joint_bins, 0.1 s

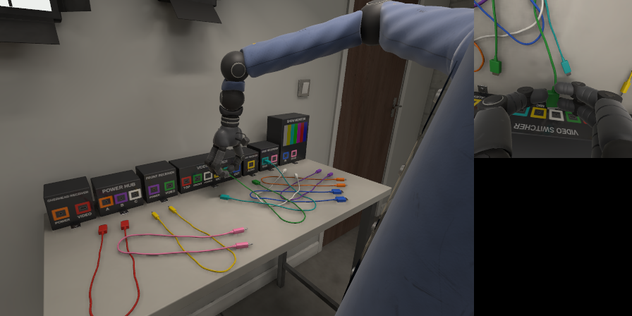R joints 111 38 -118 106 -67 8 59, 783 -206 76, 9 5 -99, -13 99 3, 11, tips 0 -19 158, 15 12 159, -15 18 160. Torso joints 659. Base. Camera 82 250 423, 77 -55 -33, -58 -81 0

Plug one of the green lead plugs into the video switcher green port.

124 123 130 124 130 129 134 0 128 128 128 128 128 128 128 128 128 128 128 128 128
